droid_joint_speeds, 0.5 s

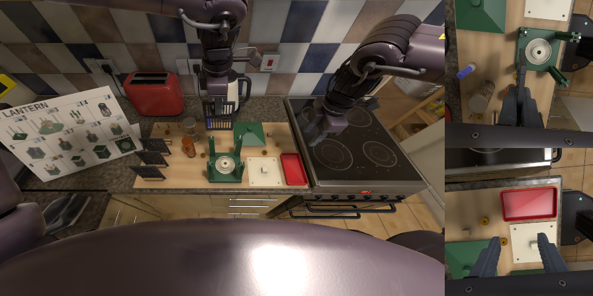R joints 135 58 -131 114 -80 20 49, 433 -302 223, -1 0 -100, -100 0 1, 48. L joints 134 9 -116 92 -70 42 81, 470 9 310, 0 0 -100, -100 0 0, 5. Torso joints 841. Base. Head 0 57. Camera 125 -3 628, 54 0 -84, 0 -100 0

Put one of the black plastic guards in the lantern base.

[0.00, 0.00, 0.00, 0.00, 0.00, 0.00, 0.00, 0.56, -0.07, -0.09, 0.06, -0.03, 0.02, -0.05, 0.10, 1.00, 0.000, 0.000, 0.000, 0.000, 0.00, 0.00]
